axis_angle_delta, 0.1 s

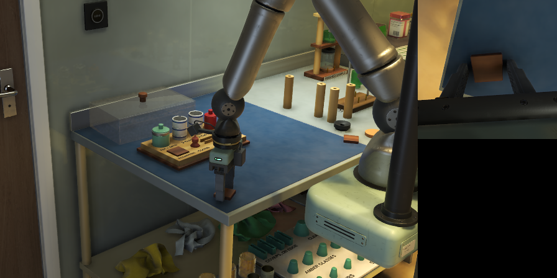R 352 219 15, 0 0 -100, 45 -90 0, 57. Camera -627 1219 738, 66 -64 -39, -68 -73 3

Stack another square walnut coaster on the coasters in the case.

position: 0.0 0.0 0.0
